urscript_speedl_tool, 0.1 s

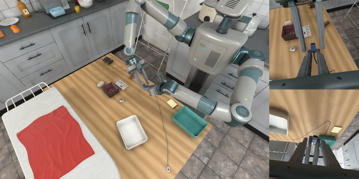R 70 749 636, 44 71 -55, 79 -1 62, 44. L 81 769 622, -44 70 56, 79 0 61, 15. Camera 948, 0 78 62, 100 1 0

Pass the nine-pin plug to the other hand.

speedl(in_tool([0.012, -0.043, -0.160, 0.21, -0.08, 0.23]), a=5) # right
rq_move(162) # right
speedl(in_tool([-0.004, -0.054, -0.129, 0.19, 0.13, -0.08]), a=5) # left
rq_move(255) # left
